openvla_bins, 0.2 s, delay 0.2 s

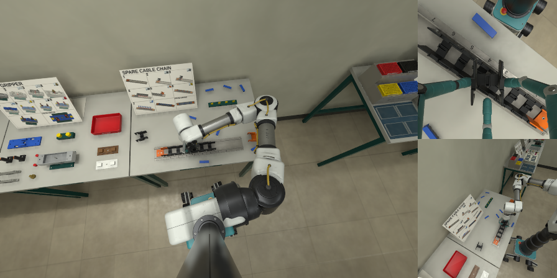R -116 36 1072, -1 35 94, -97 22 -9, 45, tips 0 -35 199, 29 19 200, -14 8 196. Base. Camera 1096, 0 -36 -93

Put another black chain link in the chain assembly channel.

163 125 132 128 108 78 43 128 128 128 128 128 128 128 128 128 128 128 128
